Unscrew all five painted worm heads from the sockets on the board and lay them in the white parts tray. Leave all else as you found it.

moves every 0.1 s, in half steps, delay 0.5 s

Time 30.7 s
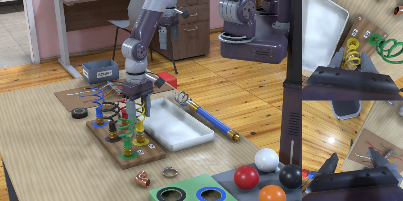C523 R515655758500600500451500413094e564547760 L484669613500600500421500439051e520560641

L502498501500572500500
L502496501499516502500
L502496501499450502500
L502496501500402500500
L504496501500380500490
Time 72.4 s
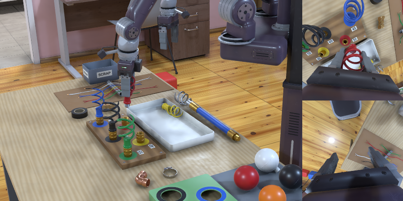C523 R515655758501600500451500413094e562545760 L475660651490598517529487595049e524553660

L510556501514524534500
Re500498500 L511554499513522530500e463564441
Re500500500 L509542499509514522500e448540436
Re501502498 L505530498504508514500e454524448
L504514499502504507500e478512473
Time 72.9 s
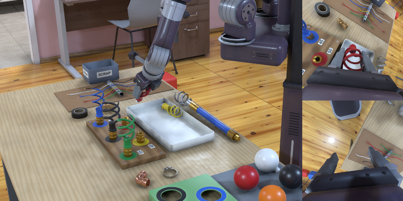C523 R515655758500600500451500413094e562545760 L485670666470575559578484560049e532568652

R503498503
hold
hold
L502496501500500500512
L503496499
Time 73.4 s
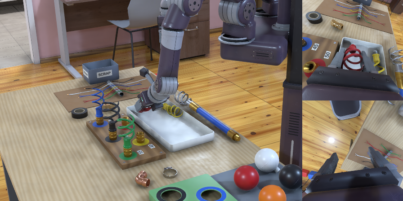C523 R515655758500600500451500413094e562545760 L486683666465562570589499546049e523581639

hold
L503494499
L504482495497500501500
L506466487494500500500
L509444475482508502500
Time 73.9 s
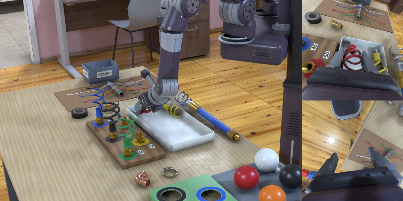C523 R515655758500600500451500413094e562545760 L486683666464561570589500545061e522582638

L508428458468520508500
L501430437449544520500
L492442419436568533504
L483452407429584533500
L482456400428592526505
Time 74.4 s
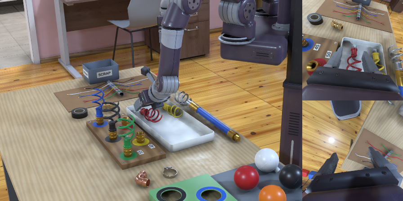C523 R515655758501600500451500413094e562545760 L487680664464563569589501545061e524578638

L482454400430598518500
L482452399433602511505
L482454399441604505500
L482460399450606498500
L480470398461608495500
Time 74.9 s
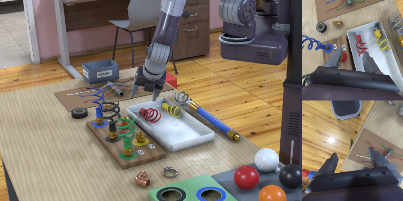C523 R515655758500600500451500413094e562545760 L486664647475585547595530496065e530558645

L477482397472606495500
L477492397482608496500
L478500399490608499503
L482512418494608498500
Re500500500 L488526437496608499500e477544456
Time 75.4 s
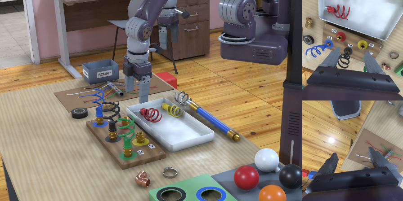C523 R515655758500600500451500413094e562545760 L481653621492599509545511412075e528552648

Re500500500 L493538464496608499500e480536468
Re500500500 L499546485498606499500e483534481
L503550499499610497500
L502550501499608497500
L502550501500606500500
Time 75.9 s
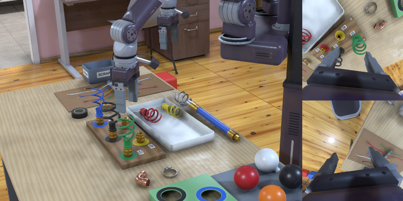C523 R515655758500600500451500413094e562545760 L475651596497600499453498412078e523562637

L502546501500602500500
L504534501500586500500
L503522503500566500500
L504510501500538500500
L502502501
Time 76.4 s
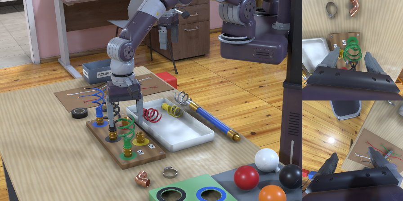C523 R515655758500600500451500413094e562545760 L474663591499600500400499490078e519571632

hold
hold
L504496501499498502460
L506496500499498502460
L506496500500496500460
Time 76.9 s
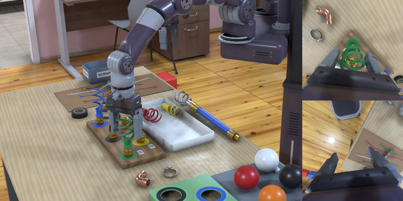C523 R515655758500600500451500413094e562545760 L474672591500600500417500556078e517577631

L506498502500486500500
L506498502500446500500
L506498502500402500500
R504498501 L506498502500380500500
L506498502500376500500
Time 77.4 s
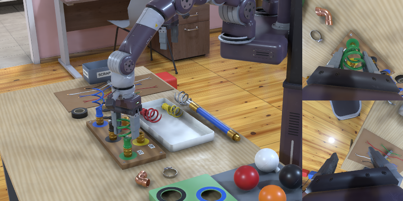C523 R515655758500600500451500413094e562545760 L474672591499600500417500556055e517577631

L506498502500376500500
L506498502500376500500
L504498501500376500500
L504498501500378500500
L504498501500376500500
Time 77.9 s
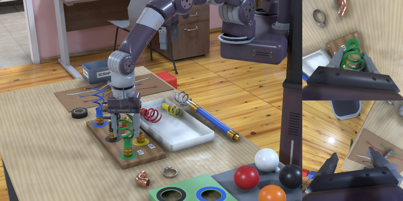C523 R515655758500600500451500413094e562545760 L474672591499600500400499500054e517577631

L504498499500378500500
L504498499501376498500
L504498499501380498500
L504498499500378500500
L504498499500378500500
